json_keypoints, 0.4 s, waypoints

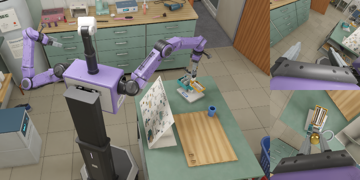R 546 -540 281, 0 0 -100, -99 13 0, 31. L 316 452 419, 61 -50 -62, -57 -82 10, 94. Base. Camera -881 -658 1419, 65 28 -70, 36 -93 -3
{"right": {"points": [545.3, -539.5, 401.1, 571.1, -543.3, 281.2, 520.4, -536.6, 281.0]}, "left": {"points": [242.7, 511.8, 492.8, 283.6, 405.4, 424.6, 348.2, 498.7, 413.1]}, "base": [0.0, 0.0, 0.000]}

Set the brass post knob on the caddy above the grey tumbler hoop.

{"right": {"points": [545.3, -539.7, 383.6, 555.3, -541.5, 263.5, 534.9, -538.5, 263.6]}, "left": {"points": [242.6, 511.9, 492.8, 283.5, 405.5, 424.6, 348.1, 498.8, 413.1]}, "base": [0.1, 0.0, 0.000]}
